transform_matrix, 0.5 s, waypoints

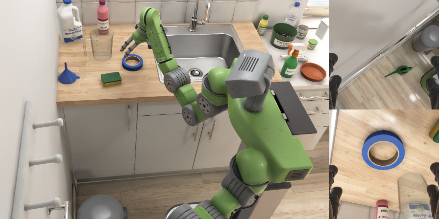R 345 -697 1047, 17 -33 -93, 88 47 0, 126, tips 18 -74 147, 18 74 147, -18 74 147, -18 -74 147. L 632 413 1146, 37 -24 -90, -62 -78 -5, 126, tips 18 74 147, 18 -74 147, -18 -74 147, -18 74 147. Camera 543 795 2223, -17 -66 -73, -98 16 9
right matrix: -0.440 0.881 0.174 0.345 0.819 0.473 -0.325 -0.697 -0.369 -0.001 -0.929 1.047; gripper: 0.126; thumb: 0.018 -0.074 0.147; index: 0.018 0.074 0.147; middle: -0.018 0.074 0.147; ring: -0.018 -0.074 0.147
left matrix: 0.688 -0.625 0.369 0.632 -0.577 -0.780 -0.243 0.413 0.440 -0.046 -0.897 1.146; gripper: 0.126; thumb: 0.018 0.074 0.147; index: 0.018 -0.074 0.147; middle: -0.018 -0.074 0.147; ring: -0.018 0.074 0.147

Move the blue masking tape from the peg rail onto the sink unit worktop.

right matrix: -0.441 0.881 0.171 0.342 0.820 0.473 -0.321 -0.691 -0.364 -0.001 -0.931 1.063
left matrix: 0.688 -0.625 0.370 0.632 -0.577 -0.780 -0.244 0.413 0.441 -0.046 -0.896 1.146
